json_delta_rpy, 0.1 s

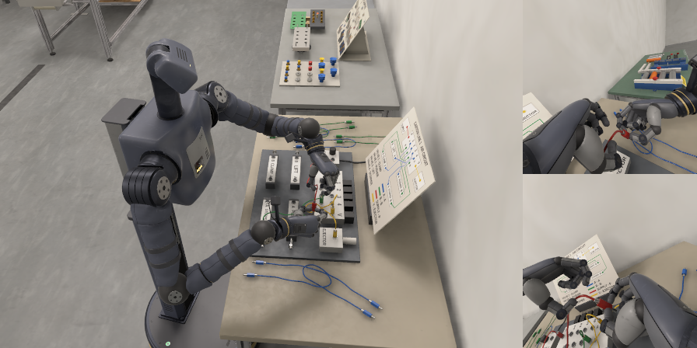R 482 43 199, 8 94 -33, 100 -9 -1, 2, tips 19 34 107, 21 57 109, 7 45 63, -10 43 56, -22 42 51. L 488 71 244, -4 -47 -88, -82 51 -24, 16, tips 17 -24 106, 17 -66 107, 6 -43 74, -10 -40 66, -21 -39 59. Base. Camera 649 -961 1250, -24 71 -66, 96 29 -4

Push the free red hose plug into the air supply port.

{"right": {"grip": 0.00}, "left": {"grip": 0.13}}
